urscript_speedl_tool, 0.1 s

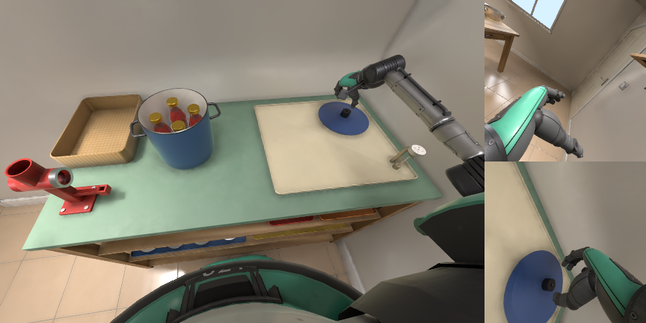R 405 427 585, 41 90 15, -36 1 93, 55, tips 15 12 124, 24 82 126, 7 82 125, -10 40 66, -22 39 60. L -647 287 58, -60 32 73, 78 1 63, 96, tips 15 12 123, 21 -106 124, 4 -106 125, -13 -107 122, -28 -104 102. Base. Camera 542, 1 82 57, 100 -1 0

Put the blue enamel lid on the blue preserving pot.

speedl(in_tool([-0.098, -0.002, 0.097, 0.08, -0.02, 0.21]), a=5) # right
rq_move(108) # right
set_thumb([0.000, 0.000, 0.000]) # right
set_index([0.000, 0.000, 0.000]) # right
set_middle([0.000, 0.000, 0.000]) # right
set_ring([0.000, 0.000, 0.000]) # right
set_little([0.000, 0.000, 0.000]) # right
speedl(in_tool([0.000, 0.000, 0.000, 0.00, 0.00, 0.00]), a=5) # left
rq_move(0) # left
set_thumb([0.000, 0.000, 0.000]) # left
set_index([0.000, 0.000, 0.000]) # left
set_middle([0.000, 0.000, 0.000]) # left
set_ring([0.000, 0.000, 0.000]) # left
set_little([0.000, 0.000, 0.000]) # left
set_base([0.000, 0.000, 0.00])
